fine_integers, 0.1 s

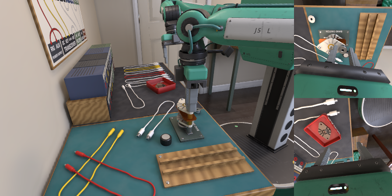R 494 -196 138, 7 26 -96, -96 29 1, 80. L 676 152 114, 0 1 -100, 45 90 1, 33. Base. Camera 956 490 359, -35 -82 -46, -90 43 -7
49393,-19649,13845,-17395,23444,2472,7960,67567,15207,11354,-7174,-30552,-147,3339,0,0,0

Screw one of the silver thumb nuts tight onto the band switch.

49395,-19652,13831,-17394,23444,2473,7960,67510,15165,11209,556,-31389,-144,3339,-17,22,0
